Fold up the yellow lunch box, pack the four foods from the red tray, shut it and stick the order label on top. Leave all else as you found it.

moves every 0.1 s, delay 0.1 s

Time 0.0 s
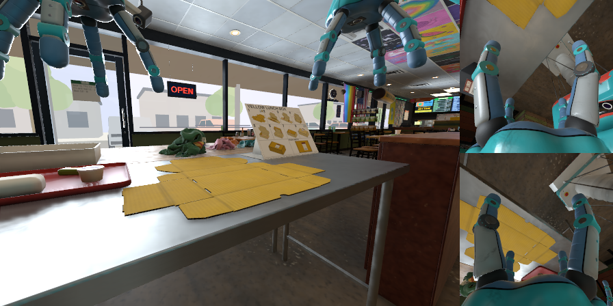C508 R552479323500600500409500459126t500427623i572500623m500572623r428500623e615459313 L466485302500600500591500541126t500573623i573500623m500427623r427500623e409453261 E476508

R500499499 L500499499
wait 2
R501499499e503496498 Le499498500
Re504494497 L501499499
Re504493497 Le499495499
R500500499e503493497 Le499495499
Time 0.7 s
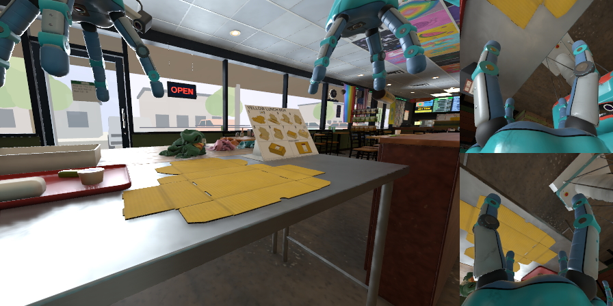C508 R552481323500600500409500459126t500427623i572500623m500572623r428500623e616460312 L466488301500600500591500541126t500573623i573500623m500427623r427500623e409454261 E476508

Re504491497 Le498494499
Re504490497 L500500499e498494499
R500499499e505489496 Le498492499
Re505490497 Le498493499
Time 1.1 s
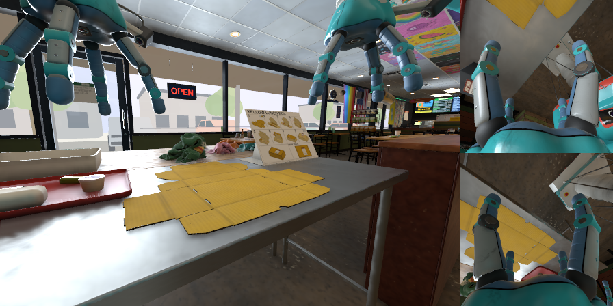C508 R552487323500600500409500459126t500427623i572500623m500572623r428500623e618461311 L466494302500600500591500541126t500573623i573500623m500427623r427500623e408457260 E476508

Re505487497 Le498490499
Re505486496 Le498490499
Re505487496 Le498491499
Re504488497 Le499492499
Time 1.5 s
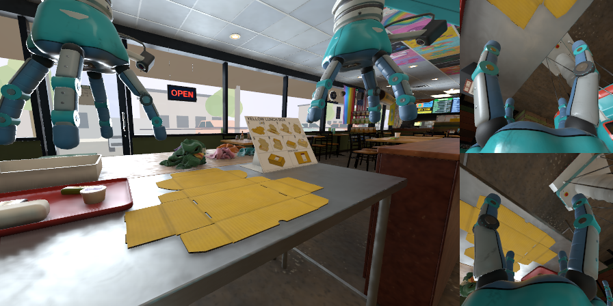C508 R552496323500600500409500459126t500427623i572500623m500572623r428500623e620464310 L466503302500600500591500541126t500573623i573500623m500427623r427500623e407461260 E476508

Re504489498 Le499492499
Re504487498 Le499491499
Re504485497 Le499489499
Re503487498 Le499491499
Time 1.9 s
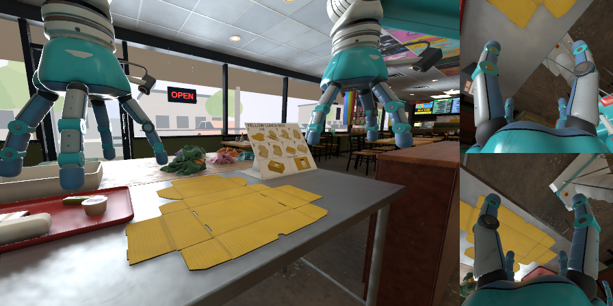C508 R552505323500600500409500459126t500427623i572500623m500572623r428500623e621467309 L466512302500600500591500541126t500573623i573500623m500427623r427500623e407466259 E476508

Re503488498 Le499491499
Re502489499 Le499491500
Re502488499 Le499491500
R501498499e503486498 Le499489500
